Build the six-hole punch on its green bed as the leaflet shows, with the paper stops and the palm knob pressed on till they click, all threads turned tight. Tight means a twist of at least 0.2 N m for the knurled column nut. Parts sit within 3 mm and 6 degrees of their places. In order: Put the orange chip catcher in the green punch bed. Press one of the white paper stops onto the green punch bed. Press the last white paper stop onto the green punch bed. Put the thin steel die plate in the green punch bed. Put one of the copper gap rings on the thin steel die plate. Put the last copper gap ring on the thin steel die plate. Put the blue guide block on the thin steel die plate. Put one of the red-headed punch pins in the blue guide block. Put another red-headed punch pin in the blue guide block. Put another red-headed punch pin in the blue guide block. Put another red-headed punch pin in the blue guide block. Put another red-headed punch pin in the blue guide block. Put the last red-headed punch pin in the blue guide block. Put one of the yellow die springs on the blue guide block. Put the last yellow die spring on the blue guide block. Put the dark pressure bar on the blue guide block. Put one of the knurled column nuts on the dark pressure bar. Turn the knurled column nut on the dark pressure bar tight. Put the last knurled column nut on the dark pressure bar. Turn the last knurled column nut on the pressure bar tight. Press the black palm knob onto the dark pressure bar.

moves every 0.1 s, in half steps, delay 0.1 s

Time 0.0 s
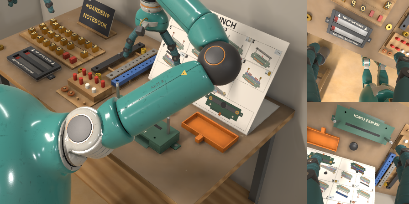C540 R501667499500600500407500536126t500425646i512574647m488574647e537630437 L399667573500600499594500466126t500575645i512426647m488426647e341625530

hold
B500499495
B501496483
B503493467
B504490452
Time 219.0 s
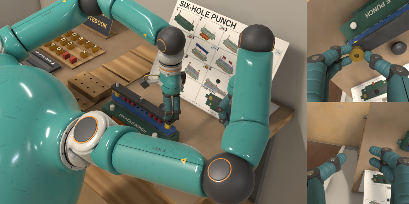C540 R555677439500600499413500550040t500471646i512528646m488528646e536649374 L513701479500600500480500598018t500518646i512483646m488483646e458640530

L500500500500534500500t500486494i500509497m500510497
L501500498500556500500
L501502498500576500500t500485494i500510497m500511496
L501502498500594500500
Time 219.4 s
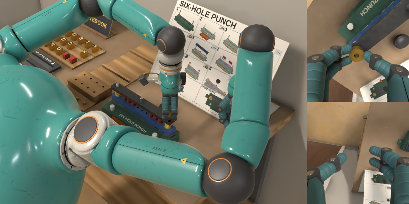C540 R555677439500600499413500550040t500471646i512528646m488528646e536649374 L513701479500600500504500600018t500518645i512483646m488483646e458641530

L501502498502604501500
L501500498502610501500
L500500497500610500500
L500502497500610500500
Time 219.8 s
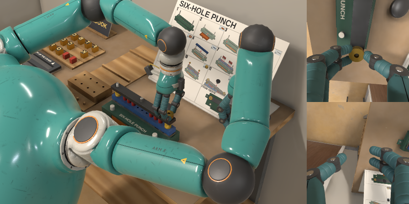C540 R556677439500600499413500550040t500471646i512528646m488528646e536649374 L513701479500600500570500571018t500518645i512483646m488483646e460645531

L500502497500610500500
L500500497500610500500
L498500499500612500500
L498502499500610500500
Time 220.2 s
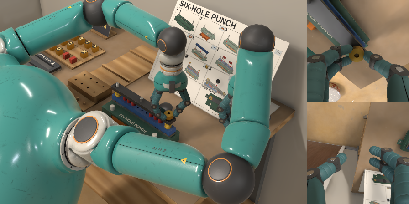C540 R556677439500600499413500550040t500471646i512528646m488528646e536649374 L513701479500600500600500497018t500518645i512483646m488483646e461649531

L497502498500610500500
L497500500500610500500
L497500500500612500500
L497502500500610500500
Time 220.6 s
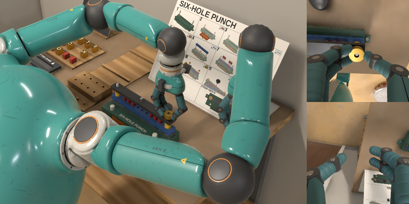C540 R556677439500600499413500550040t500471646i512528646m488528646e536649374 L513701478499600500566500425018t500518645i512483646m488483646e462652532

L497502500500608500500
L497500500500610500500
L498500503500612500500
L498502503500612500500
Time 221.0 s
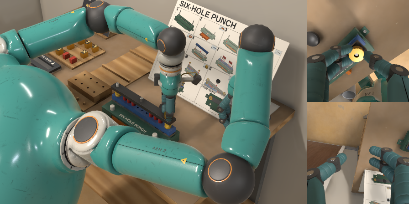C540 R556677439500600499413500550040t500471646i512528646m488528646e536649374 L512701478499600500491500400018t500518645i512483646m488483646e462655532

L499502502500612500500
L500500503500610500500
L500500503500610500500
Re500500500 L500502503500610500500e496486502
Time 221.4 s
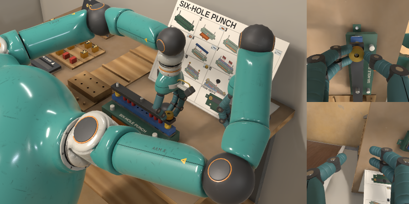C540 R555677439500600499413500550040t500471646i512528646m488528646e536649374 L512701479499600500415499447018t500518645i512483646m488483646e463657532

L500502503500610500500
L500500503500610500500
L502500501500606500500
L502502501500582500500
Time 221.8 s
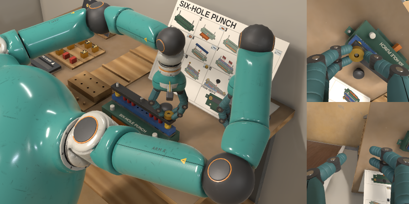C540 R555677439500600499413500550040t500471646i512528646m488528646e536649374 L512701479499600500403499524018t500518645i512483646m488483646e462656532

L502502501500552500500
L502500501500526500500
hold
hold
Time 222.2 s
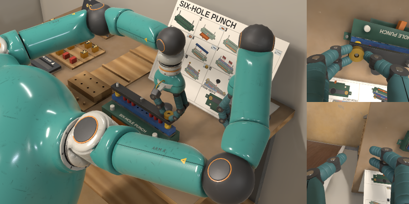C540 R555677439500600499413500550040t500471646i512528646m488528646e536649374 L512701479499600500417499556018t500518645i512483646m488483646e462657532

L501502498500496500500t500489496i500508497m500508498
L501502498500488500500t500496499i500503499m500503499
L501502498500470500500t500501500i500499500m500499500
L501502498500450500500t500502500i500497500m500498500
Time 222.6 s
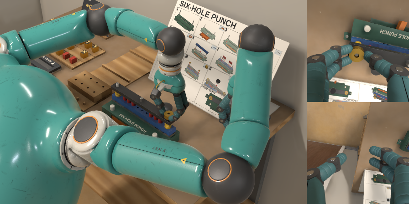C540 R555677439500600499413500550040t500471646i512528646m488528646e536649374 L512701479499600500414499550019t500518646i512483646m488482646e462657532

L501502498500420500500t500503500i500496500m500497500
L498500499500396500500
L498498499500386500500m500499500e494480501
L501498498500384500500t500501499m500499500
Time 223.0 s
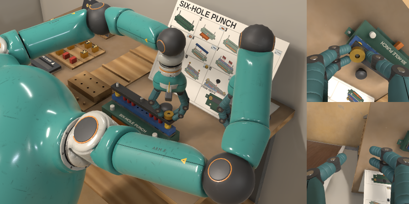C540 R556677439500600499413500550040t500471646i512528646m488528646e536649374 L512701479499600500401499489025t500522646i512480646m488480646e462654532

L501500498500382500500
L501500498500382500500t500501500i500499501
L500500500500384500500m500499500
L501500498500384500500
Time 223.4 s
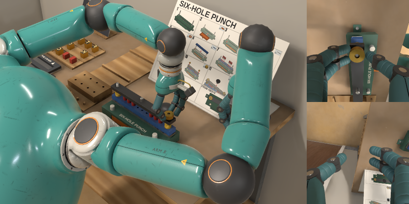C540 R555677439500600499413500550040t500471646i512528646m488528646e536650374 L513701479499600500444499417027t500522645i512479646m488479646e461651531

L503500500500384500500
L502500501500382500500
L502500501500384500500
L502500501500384500500
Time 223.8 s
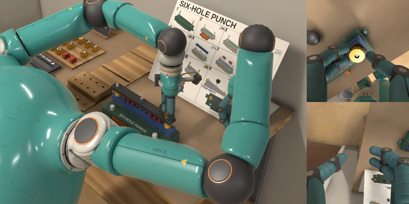C540 R555677439500600499413500550040t500471646i512528646m488528646e536650374 L513701478499600500516500401028t500523646i512478647m488478646e461649531

L502500501500382500500
L502500501501384498500
L500500500500384500500
L499500502500384500500
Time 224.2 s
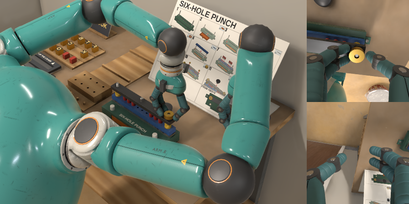C540 R555677439500600499413500550040t500471646i512528646m488528646e536650374 L513701479500600500591500458028t500523646i512478647m488478646e460645530

L499500502500384500500
L499500502500384500500
L500500500500384500500e491474496
L500500500500384500500
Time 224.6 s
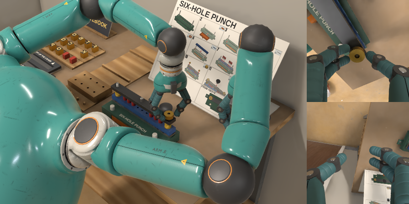C540 R555677439500600499413500550040t500471646i512528646m488528646e536650374 L513701479500600500595500532028t500523646i512478647m488478646e459642530

L499500502500382500500
L499502502500384500500
L499498502500382500500
L497498500500384500500
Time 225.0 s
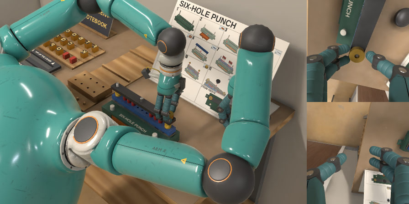C540 R555677439500600499413500550040t500471646i512528646m488528646e536649374 L513701479500600500526500597028t500523646i512478647m488478646e457635527

L498500499500384500500e489470485
L498500499500390500500
L498500499500416500500
L500500500500448500500e492476484
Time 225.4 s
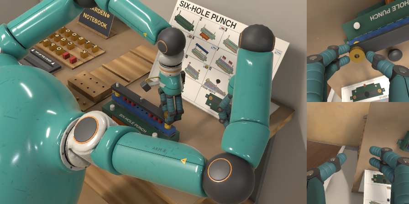C540 R555677439500600499413500550040t500471646i512528646m488528646e536649374 L513701479499600500447499585028t500523646i512478647m488478646e455630524

L500500500500476500500
hold
hold
hold
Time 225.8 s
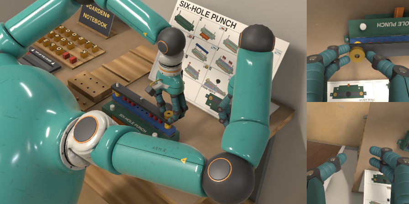C540 R555677439500600499413500550040t500471646i512528646m488528646e536649374 L512701479499600500434499575028t500523646i512478647m488478646e454627522

L499500502500506500500t500496500i500505500m500503500
L499500502498514499500t500495500i500506500m500504500
L502500501498532499500t500495500m500504500
L502500501500552500500t500495500i500501499m500504500
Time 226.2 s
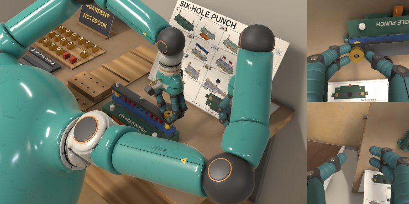C540 R555677439500600499413500550040t500471646i512528646m488528646e536649374 L512701479500600500440500580021t500519646i512481647m488481646e454628524

L502500501502578501500t500499500m500504500
L502500501500602500500t500497499i500504499m500501500
L500502500500614500500t500492497i500509498m500505498
L500500500500616500500t500488495i500511497m500507497
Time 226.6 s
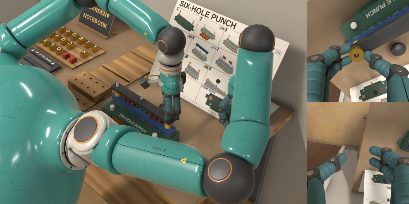C540 R556677439500600499413500550040t500471646i512528646m488528646e536649374 L513701479500600500488500599019t500518646i512481647m488483647e456632526

L501500498500618500500t500489496
L501500498500616500500t500488495i500510497m500508497
L500500500500616500500m500508497
L500500500501616498500t500487494i500510496
